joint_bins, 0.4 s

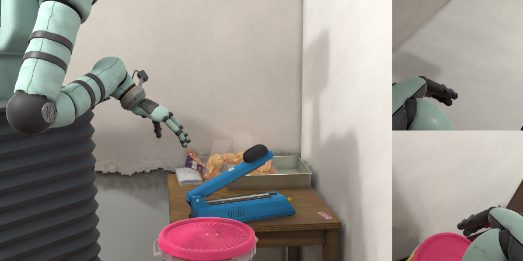R joints -32 14 -21 143 100 111 -100, 231 -319 276, 48 -5 -87, -10 -99 0, 81, tips 13 -10 103, 18 89 104, 3 90 105. L joints 18 39 -48 76 -30 82 96, 337 107 304, -45 -88 18, -85 36 -38, 81, tips 13 10 103, 18 -89 104, 3 -89 105. Torso joints 249. Camera -807 -1321 597, 73 65 -21, 66 -75 -2

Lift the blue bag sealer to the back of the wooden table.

114 86 142 133 138 83 117 255 128 128 128 128 128 128 128 128 128 138 143 109 142 153 121 113 255 128 128 128 128 128 128 128 128 128 102
